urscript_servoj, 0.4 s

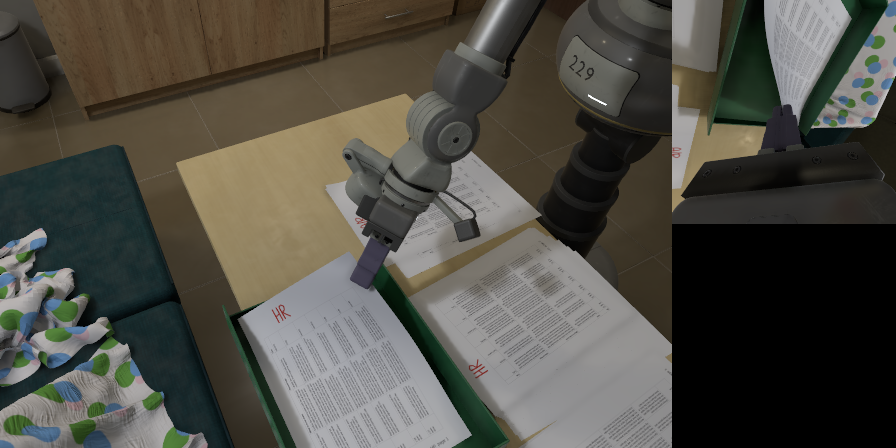R joints -12 69 1 79 30 2 34, 692 148 874, 49 13 -86, 66 59 47, 2. Torso joints 251. Camera 918 489 1438, -31 -58 -75, -89 46 1
servoj([-0.2059, 1.2078, 0.0091, 1.3709, 0.5210, 0.0358, 0.5961])
rq_move(251)
set_torso([0.251])

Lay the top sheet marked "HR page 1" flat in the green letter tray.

servoj([-0.1547, 1.3213, 0.0507, 1.3336, 0.4869, 0.0361, 0.5535])
rq_move(254)
